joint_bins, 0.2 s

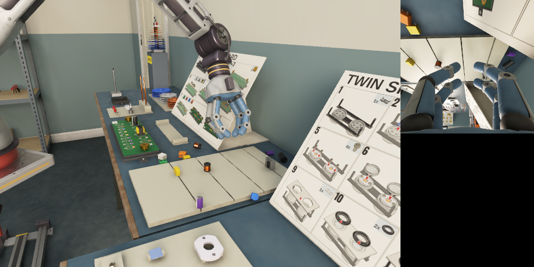R joints 51 40 95 -38 50 21, 592 -544 86, -34 -33 -88, 69 -72 0, 24, tips 19 -20 147, 18 20 146, -18 20 146, -18 -20 146. Torso joints 361. Base. Camera -45 -692 339, 87 32 -37, 35 -94 0

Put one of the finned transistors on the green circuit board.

140 139 108 127 129 113 48 128 128 128 128 128 128 128 128 128 128 128 128 128 128 128 128
